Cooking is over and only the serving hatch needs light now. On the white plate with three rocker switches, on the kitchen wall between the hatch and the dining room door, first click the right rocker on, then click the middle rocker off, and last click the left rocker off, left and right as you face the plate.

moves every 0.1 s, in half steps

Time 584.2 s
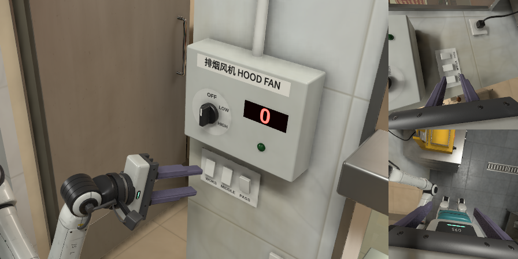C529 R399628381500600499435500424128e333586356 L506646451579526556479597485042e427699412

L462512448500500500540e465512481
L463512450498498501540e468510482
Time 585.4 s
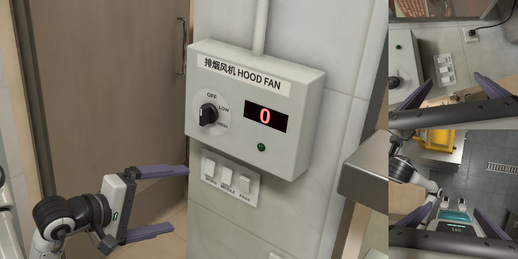C529 R399628381500600500435500424128e333587356 L497649438579526556479597485128e419702408

hold
hold
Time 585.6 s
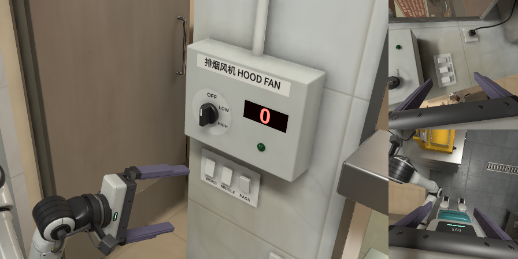C529 R399628381500600500435500424128e333587356 L497649438579526556479597485128e419702408

done
